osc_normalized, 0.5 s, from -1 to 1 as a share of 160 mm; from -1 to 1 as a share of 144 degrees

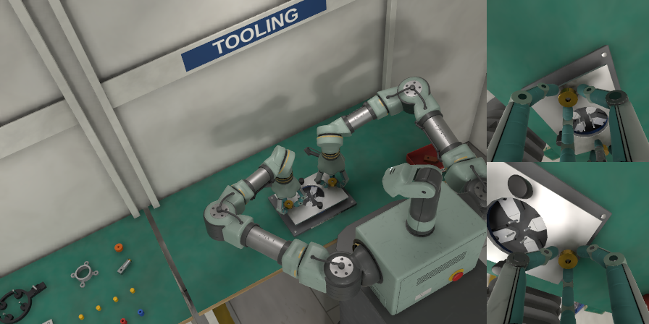R 469 -23 57, 0 -1 -100, -4 -100 1, 35, tips 0 -25 146, 22 12 147, -22 13 147. L 470 153 57, 0 -1 -100, 100 4 0, 34, tips 0 26 147, 22 -12 147, -22 -13 147. Base. Camera -482 547 1535, 62 -18 -76, -45 -88 -16

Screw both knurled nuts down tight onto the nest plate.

[-0.002, 0.004, 0.001, 0.002, 0.003, 0.446, 0.51, 0.000, 0.000, 0.000, 0.000, 0.000, 0.000, 0.000, 0.000, 0.000, 0.000, -0.003, -0.002, -0.001, 0.000, 0.444, 0.51, 0.000, 0.000, 0.000, 0.000, 0.000, 0.000, 0.000, 0.000, 0.000, 0.000, 0.000, 0.000]
